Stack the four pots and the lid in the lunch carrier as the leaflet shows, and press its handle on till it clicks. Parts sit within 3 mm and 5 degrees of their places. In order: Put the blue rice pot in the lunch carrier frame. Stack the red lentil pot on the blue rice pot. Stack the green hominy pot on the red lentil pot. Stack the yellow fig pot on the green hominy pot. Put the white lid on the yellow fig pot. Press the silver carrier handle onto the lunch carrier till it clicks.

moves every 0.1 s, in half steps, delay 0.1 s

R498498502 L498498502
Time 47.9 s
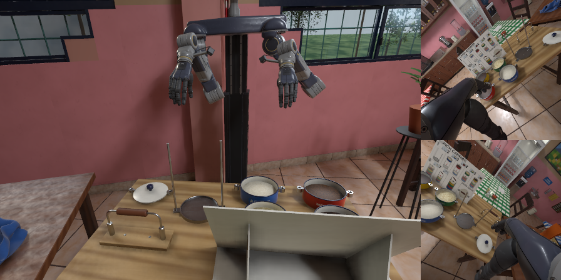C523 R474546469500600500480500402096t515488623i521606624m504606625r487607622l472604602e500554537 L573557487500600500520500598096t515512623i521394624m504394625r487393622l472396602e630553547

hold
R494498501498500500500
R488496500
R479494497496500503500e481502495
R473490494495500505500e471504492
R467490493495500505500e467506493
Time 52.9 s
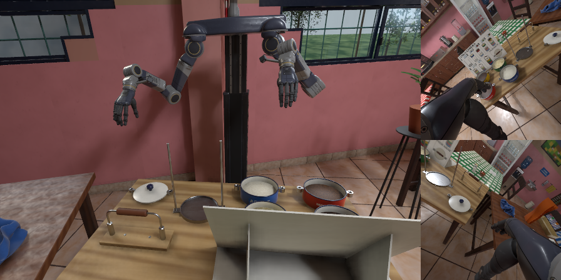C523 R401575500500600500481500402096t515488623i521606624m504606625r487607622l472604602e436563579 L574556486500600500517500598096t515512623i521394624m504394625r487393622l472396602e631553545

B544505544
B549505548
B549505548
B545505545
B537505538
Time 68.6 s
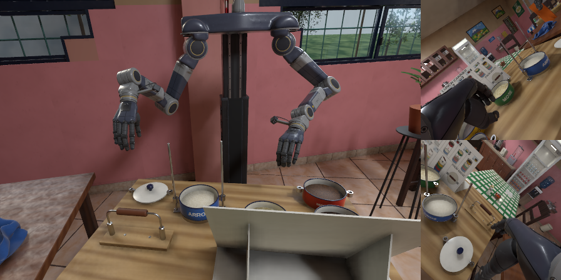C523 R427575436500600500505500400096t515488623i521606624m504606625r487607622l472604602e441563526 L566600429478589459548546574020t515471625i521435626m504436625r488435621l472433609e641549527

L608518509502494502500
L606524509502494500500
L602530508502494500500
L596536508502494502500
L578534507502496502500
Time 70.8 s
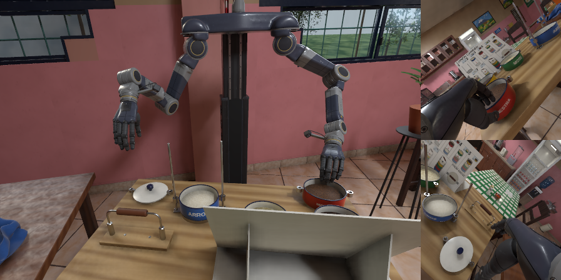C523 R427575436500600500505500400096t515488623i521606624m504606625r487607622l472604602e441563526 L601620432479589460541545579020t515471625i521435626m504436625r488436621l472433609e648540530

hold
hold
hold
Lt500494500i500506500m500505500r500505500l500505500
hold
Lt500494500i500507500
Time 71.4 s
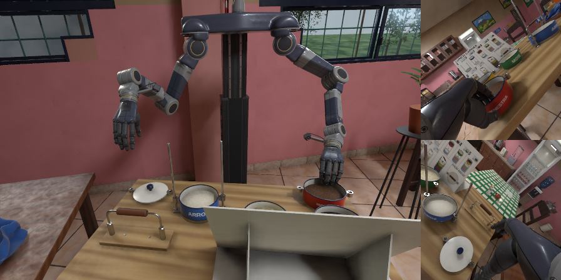C523 R427575436500600500505500400096t515488623i521606624m504606625r487607622l472604602e441563526 L601622432479589460541546579016t515468625i521438626m504438625r488438621l472435609e647542530

Lt500495500i500507500m500505500r500502500l501505500
Lt500495500i500507500m500505500r500499500l501505500
Lt500495500i500507499m500505500r500499500l501506500
Lt500495500i500502499m500505500l501506500
Lt500499499i500503499m500503500r500501500l501507500
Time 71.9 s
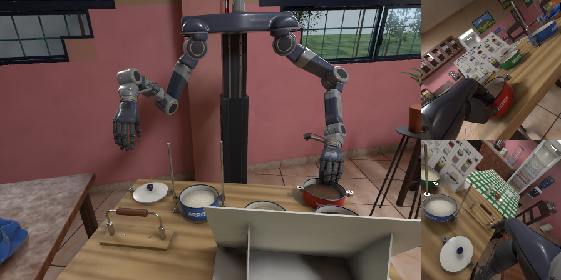C523 R427575436500600500505500400096t515488623i521606624m504606625r487607622l472604602e441563526 L601621432479589459542546579001t515462625i521446626m504446625r487438622l472440610e647542530

Lt501484493i499512496m500503498r500502499l501511499
Lt503469485i498520492m501507496r500504499
Lt505460477i498525488m501510494r501505498l501508499
Li497524488
Ll502505499
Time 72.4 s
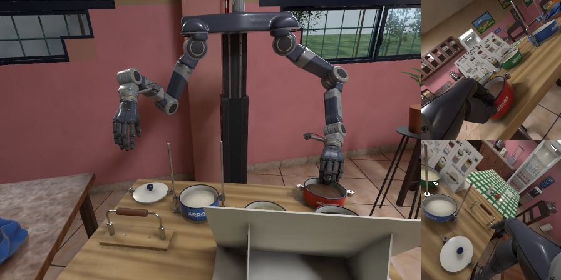C523 R427575436500600500505500400096t515488623i521606624m504606625r487607622l472604602e441563526 L602621432480589459542546578000t516458624i521447626m504448625r488442621l471446611e647542530

Li498525488r500503499
Ll503504499
hold
hold
L496488503
L489466507i498525487l505504498
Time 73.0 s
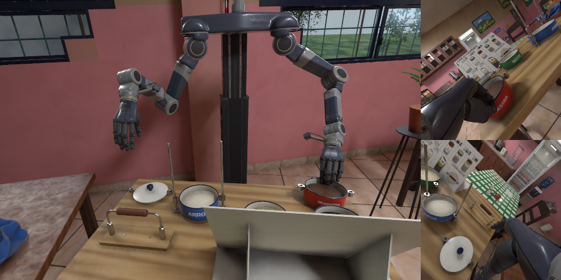C523 R427575436500600500505500400096t515488623i521606624m504606625r487607622l472604602e441563526 L602621432480589459542546579000t516458624i520447626m504448625r488442621l470446611e647542530

L472438513t505463478l501503499
L457420523500498502500
L446410528498496502500
L441408525
L435414522498498502500
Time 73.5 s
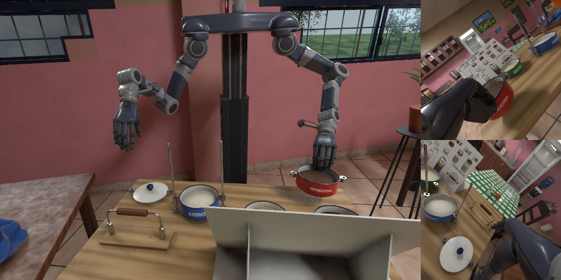C523 R427575436500600500505500400096t515488623i521606624m504606625r487607622l472604602e441563526 L593605436480590460540545580000t516458624i521447626m504448625r488442621l473451609e650538538

L431418518
L430420516498498500500e483526504
L426420515498498500500e479532491
L422422513498496502500e470542480
L420426511e462548467
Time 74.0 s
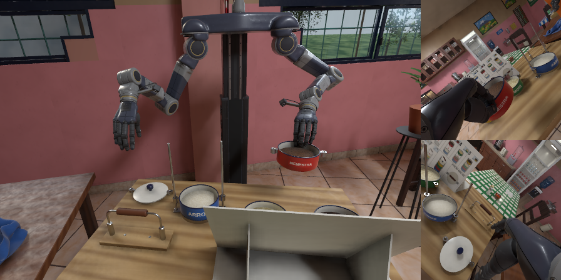C523 R427575436500600501505501400096t515488623i521606624m504606625r487607622l472604602e441563526 L572581441481590460538545581000t516458624i522447626m504448625r488442621l472451609e645546539

L418430508498498500500e451550452
L417432506498498500500e441552436
L413436502498498502500e432548425
L411440499498496502500e423540416
L411444499e420526408
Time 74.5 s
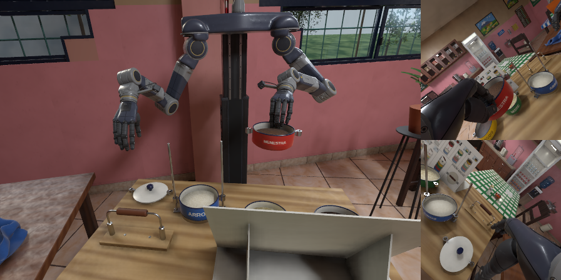C523 R427575436500600500505500400096t515488623i521606624m504606625r487607622l472604602e441563526 L549563442482590459536544582000t516458624i522447626m504448625r488442621l472451609e628559521

L410450497498498500500e425508400
L406454491498498500500e424488394
L405456488496498502500e422474396
L401464486496498502500e419468406
L399470482496498502500e415462417
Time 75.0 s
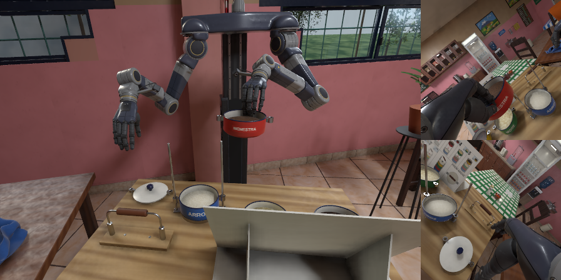C523 R427576436500600500505500400096t515488623i521606624m504606625r487607622l472604602e441563526 L526552439484590459534544583000t516458624i522447626m504448625r488442621l472451609e611557498

L398478478498498502500e413460433
L398486474498498502500e414462447
L403500470496498502500t504464479e418466462
L409510467496498502500e424470475
L427516471496498502500e439478487
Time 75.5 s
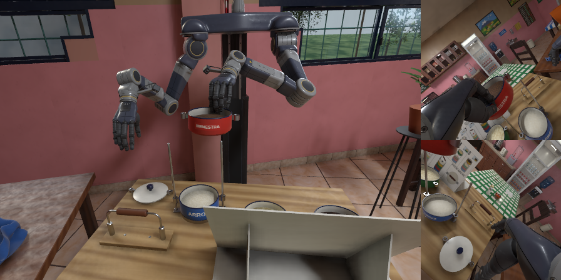C523 R427576436500600501505500400096t515488623i521606624m504606625r487607622l472604602e441563526 L498549432485590459531544584000t516458624i522447626m504448625r488442621l472451609e587546480

L449514476e459484493
L475508487
L496502498
hold
hold
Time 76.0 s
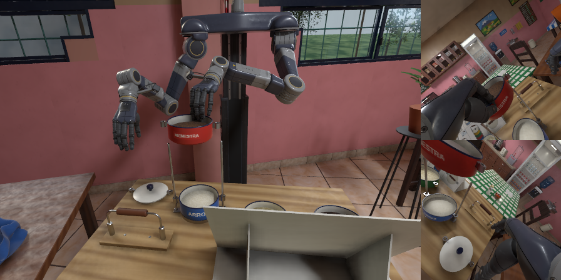C523 R427576436500600500505500400096t515488623i521606624m504606625r487607622l472604602e441563526 L486552426485589458530545584000t516458624i522447626m504448625r488442621l472451609e577543478

hold
hold
hold
L506496503
hold
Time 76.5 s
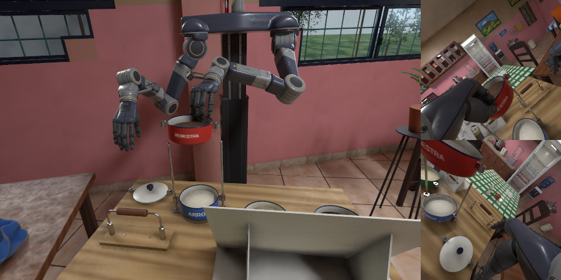C523 R427576436500600500505500400096t515488623i521606624m504606625r487607622l472604602e441563526 L486552426485589458530545584000t516458624i522447626m504448625r488442621l472451609e578543478

hold
hold
L502502502498494498500
L502508500499488494500
L502518498499486494500
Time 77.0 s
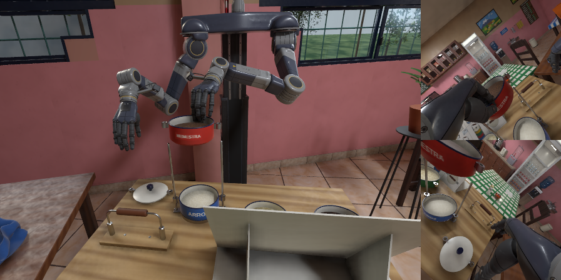C523 R427575436500600500505500400096t515488623i521606624m504606625r487607622l472604602e441563526 L487554426489590457528544585000t516458624i522447626m504448625r488442621l472451609e576542478

L502526500498488496500r500504498
L502540502
L502544502
L504538502
L504526502
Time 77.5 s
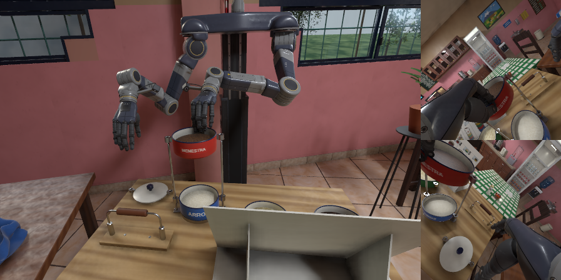C523 R427576436500600500505500400096t515488623i521606624m504606625r487607622l472604602e441563526 L487563425493590457524543587000t516458624i522447626m504448625r487442620l472451609e574545480

L503512504
hold
L502496504
hold
L502500502
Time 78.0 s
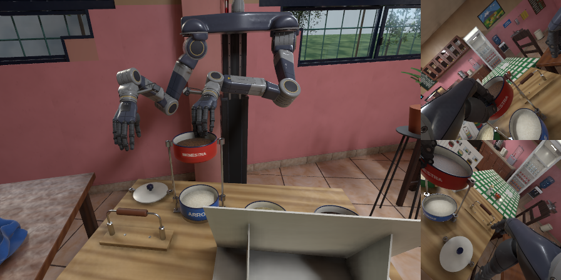C523 R427576436500600500505500400096t515488623i521606624m504606625r487607622l472604602e441563526 L487566425493590457524543587000t516458624i522447626m504448625r487442620l472451609e575547482

L502520502e502500500
L502544502
L504570502
L502584504
L502592504t503465480
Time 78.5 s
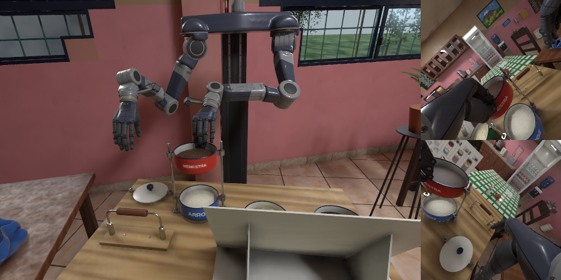C523 R427576436500600500505500400096t515488623i521606624m504606625r487607622l472604602e441563526 L487579425493590457524543587000t516458624i522447626m504448625r487442620l472451609e575549484

L502592502e494518517
L503588504e490512513
L504578502
L502558504
L502538504
